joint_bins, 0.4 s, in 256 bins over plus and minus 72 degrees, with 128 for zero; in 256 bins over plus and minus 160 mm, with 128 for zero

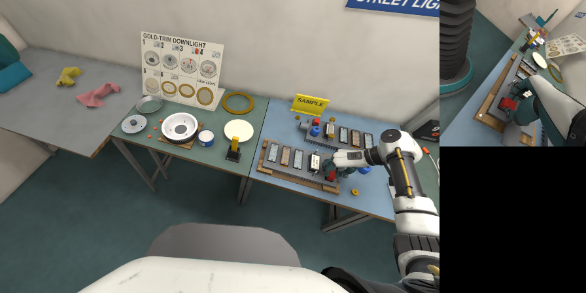R joints 16 43 77 79 -91 -81, 411 -421 63, 0 2 -100, 26 96 2, 18, tips 15 29 124, 23 62 125, 6 62 125, -10 43 56, -22 42 51. Torso joints 437. Base. Camera 63 0 709, 57 4 -82, 7 -100 0

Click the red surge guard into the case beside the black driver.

128 128 128 128 128 128 8 128 130 127 128 126 127 128 127 127 128 128 129 128 128 128 128 128 128 128
